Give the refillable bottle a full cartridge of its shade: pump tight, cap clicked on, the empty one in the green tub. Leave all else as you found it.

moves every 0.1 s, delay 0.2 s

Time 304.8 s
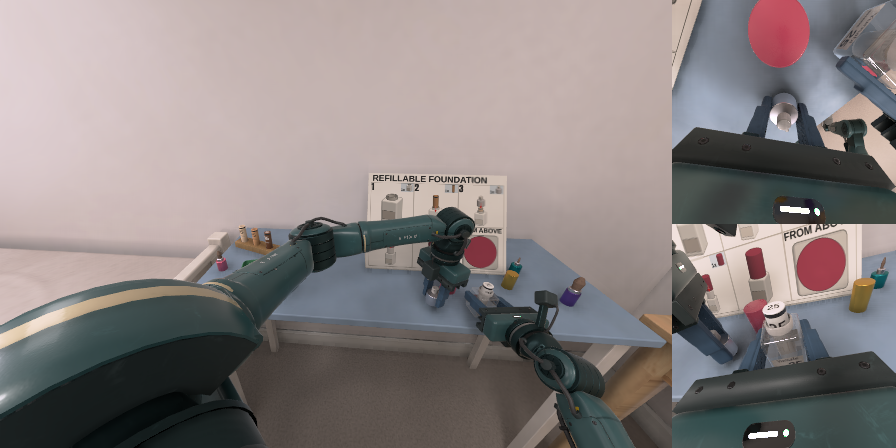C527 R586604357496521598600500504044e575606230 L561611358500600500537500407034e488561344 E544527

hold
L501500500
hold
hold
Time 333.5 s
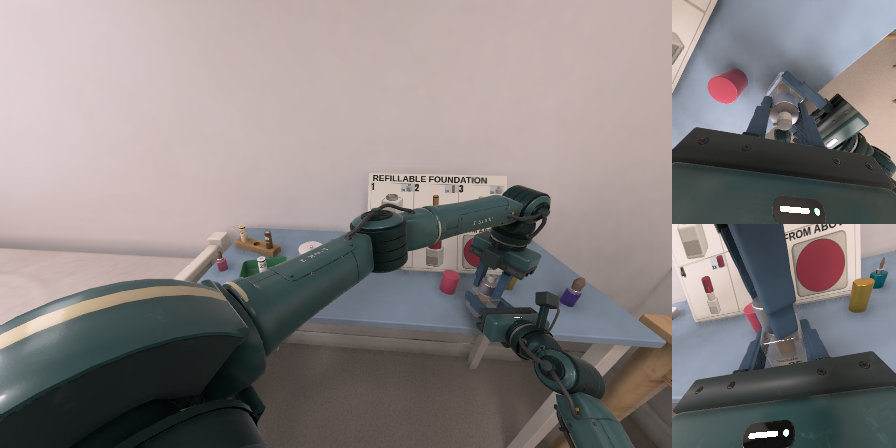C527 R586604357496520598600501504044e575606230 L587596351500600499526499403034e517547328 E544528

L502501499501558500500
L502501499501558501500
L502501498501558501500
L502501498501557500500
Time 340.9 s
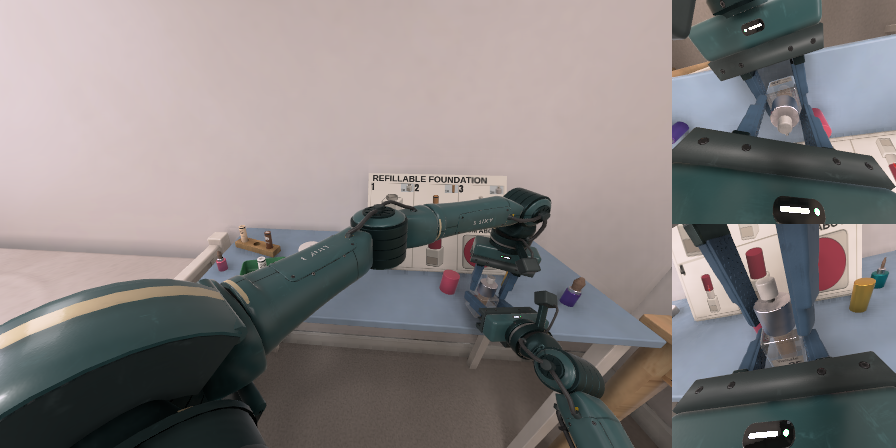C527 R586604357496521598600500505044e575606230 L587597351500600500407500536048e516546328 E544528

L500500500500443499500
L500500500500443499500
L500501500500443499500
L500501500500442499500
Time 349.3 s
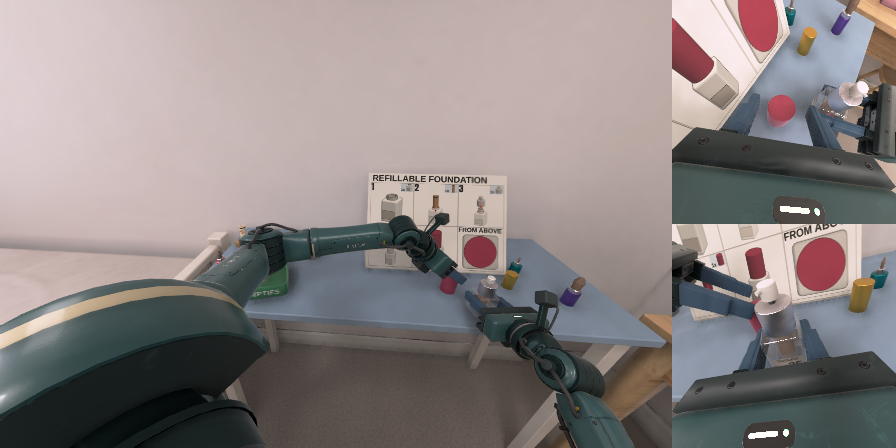C527 R586604357496521598600500504044e575606230 L576597371573565520526500403060e463566347 E544527

L509521503
L506514502
L503508501
L501503500
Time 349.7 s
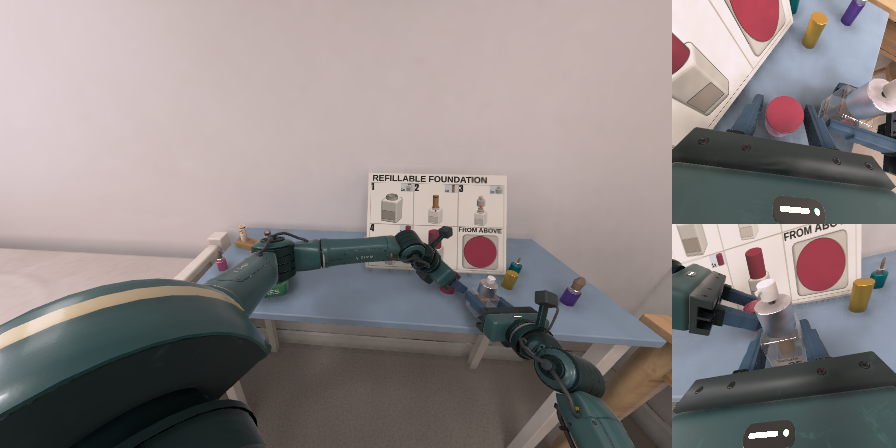C527 R586604357496521598600500504044e575606230 L581608372573565520526500403056e468571345 E544528

hold
hold
L500500500500500500472
hold
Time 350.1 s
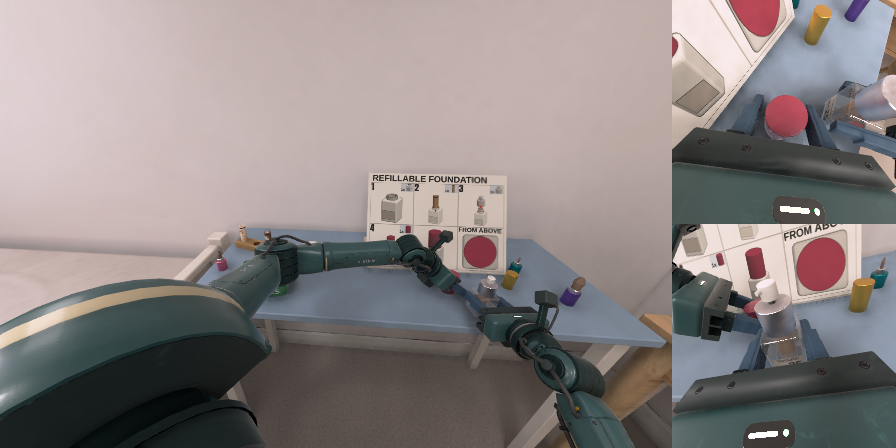C527 R586604357496521598600500504044e575606230 L582610372573565520526500404056e469571345 E544527

hold
hold
hold
hold
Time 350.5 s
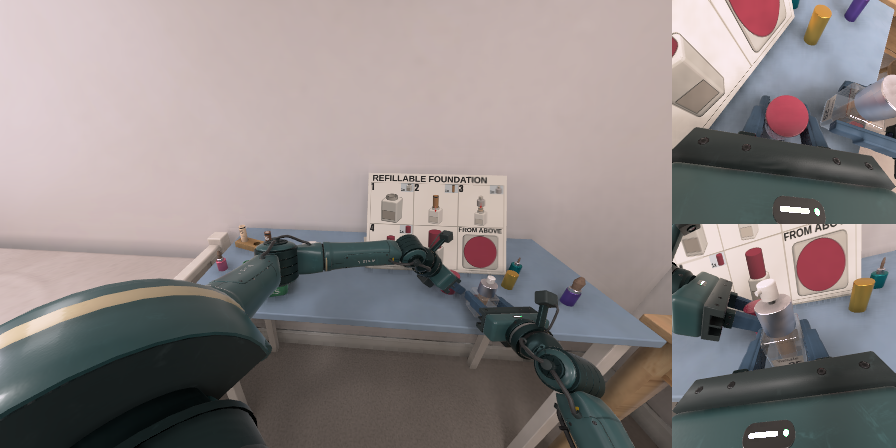C527 R586604357496521598600500504044e575606230 L582610372573565520526500403039e469571345 E544527

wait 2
L500493500
L500484500
L500470501
L500459500
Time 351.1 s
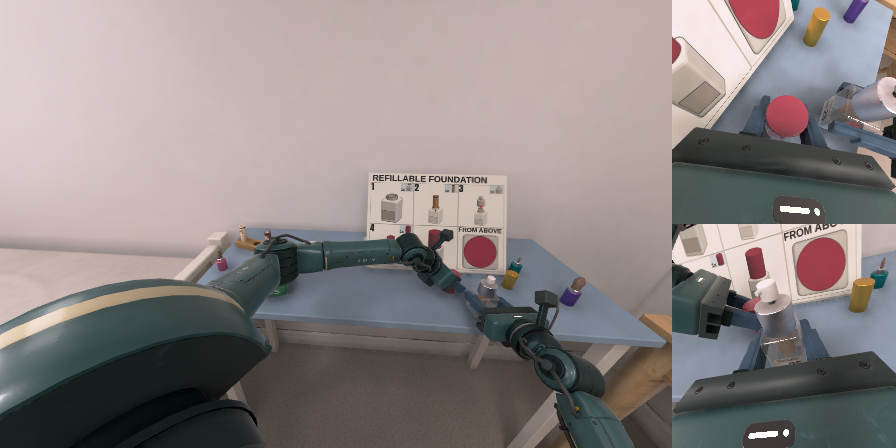C527 R586604357496521598600500504044e575606230 L582606372573565520526500403039e469570345 E544528

L501453499
L503453496
L508460487500498500500
L514469477500496500500
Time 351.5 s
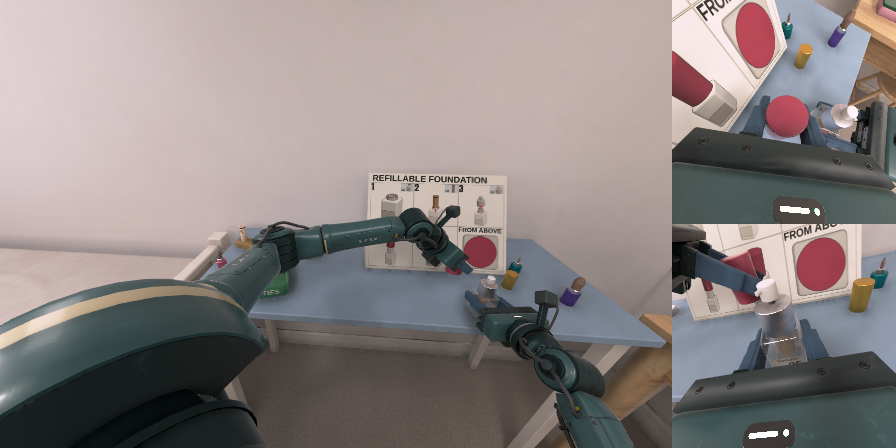C527 R586604357496521598600500504044e575606230 L582590372573565520526500404039e469565347 E544527

L519481469500495501500
L521490466500495500500
L517501472500496500500
L511512482500497500500
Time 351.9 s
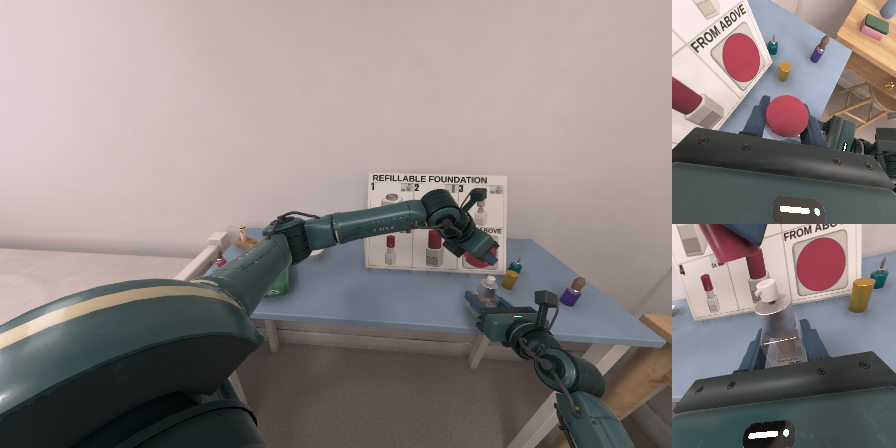C527 R586604357496521598600500504044e575606230 L589578361572565524532500405039e475560347 E544528

L505518491e503505498
L502519497
L500513500
L500508500
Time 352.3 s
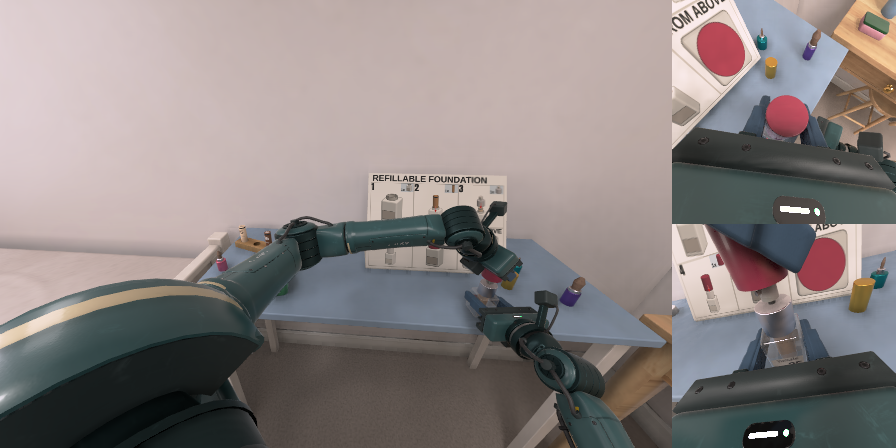C527 R586604357496521598600500504044e575606230 L593583355571565527535500407039e481561346 E544528

hold
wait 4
L500501501
L501502501
L501505501
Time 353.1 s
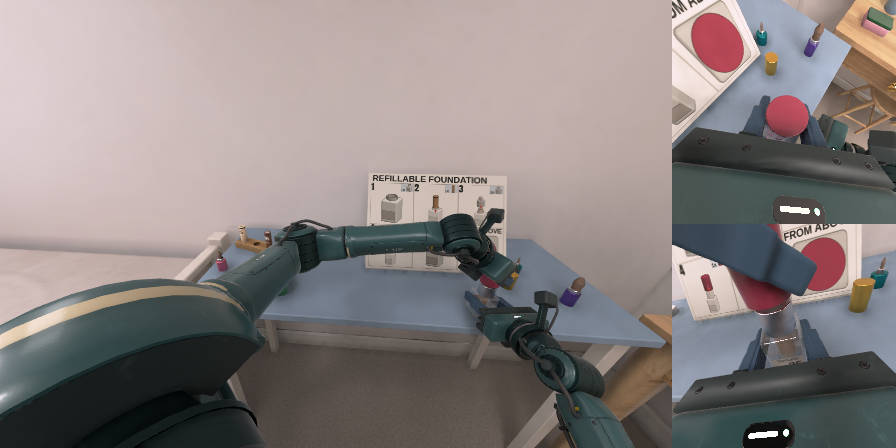C527 R586604357496521598600500504044e575606230 L593586355571565527535500406039e480563346 E544527

L501506500
L501506500
L500505500
hold
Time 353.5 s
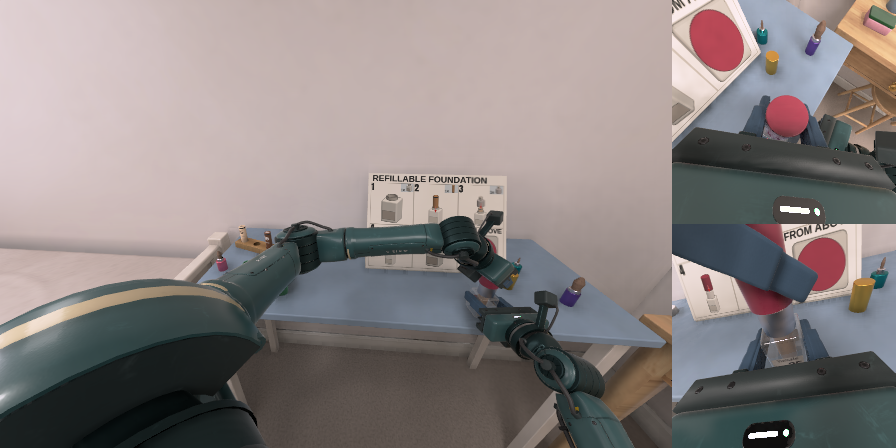C527 R586604357496521598600500504044e575606230 L593588355571565527535500406039e481564345 E544528

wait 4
L500506500
hold
L501506500
L500506499
L499506500
L500505501
hold
hold
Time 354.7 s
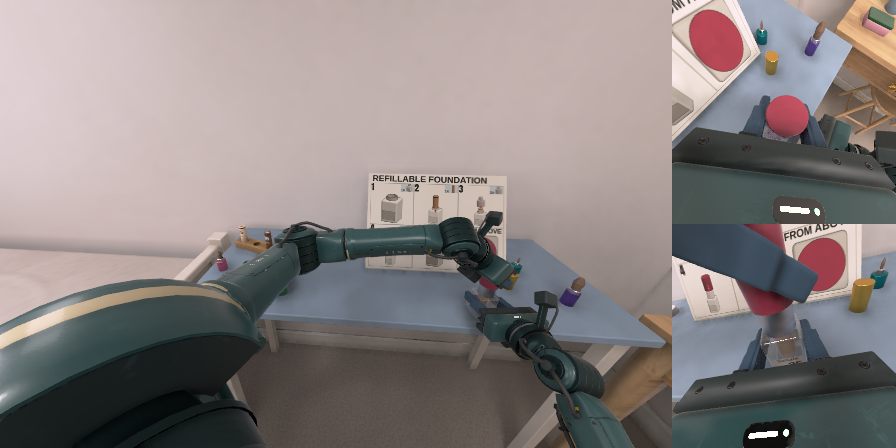C527 R586604357496521598600500504044e575606230 L593588355571565527535500406039e480564346 E544528

L501505501
hold
L502506500
L501505500
L501505499
L500505498
hold
L499506499
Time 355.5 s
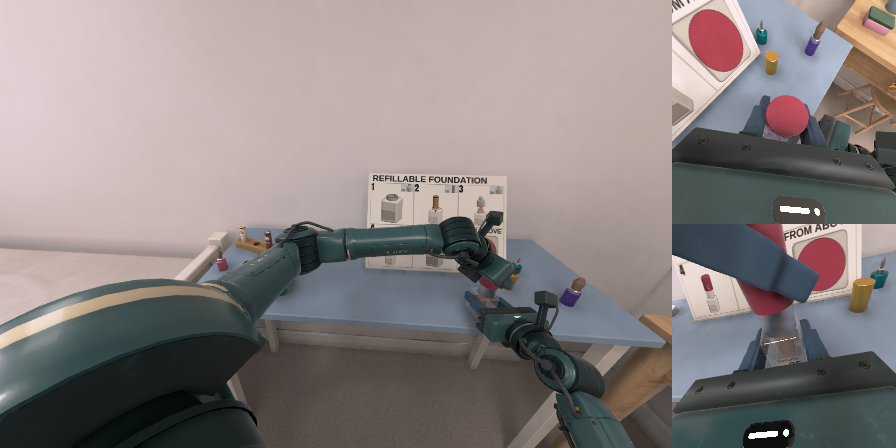C527 R586604357496521598600500504044e575606230 L593588355571565527535500406039e481564345 E544528

L498506498
L498505499
L498505500
L499502501
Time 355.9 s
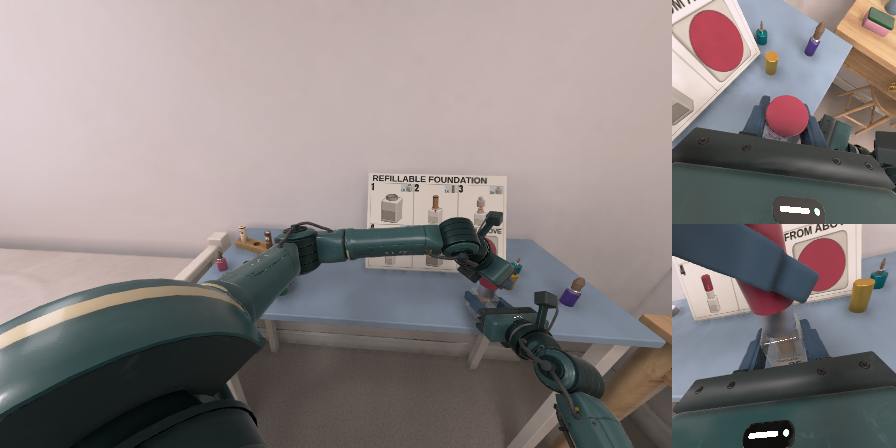C527 R586604357496521598600500504044e575606230 L593588355571565527535500406039e480564345 E544527

L500503501500500500500
L500505500
L500506501501500500500
L500507501501500500500
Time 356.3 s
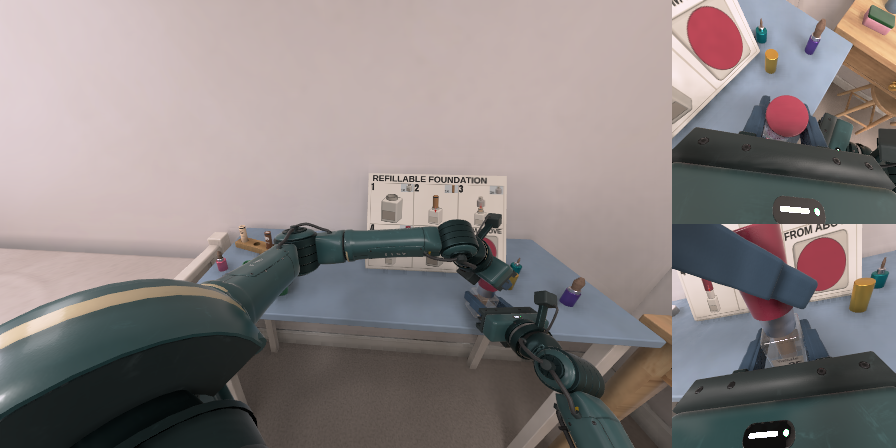C527 R586604357496521598600500505044e575606230 L593589355572564527535500406039e480565345 E544527

L500509501500500500500
L500510501
L500505500500500499500
L500503500501500499500
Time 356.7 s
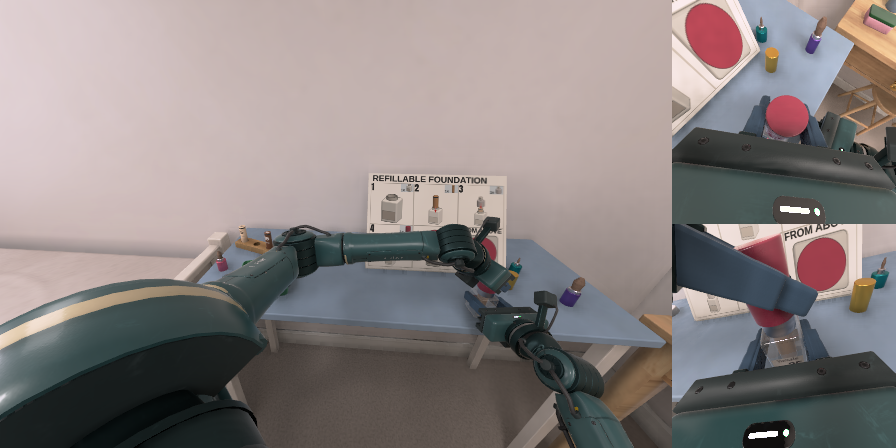C527 R586604357496521598600500505044e575606230 L593591355572564527535501406039e479566345 E544527

L500505500
L500507500501500500500
L500507500
L500507500
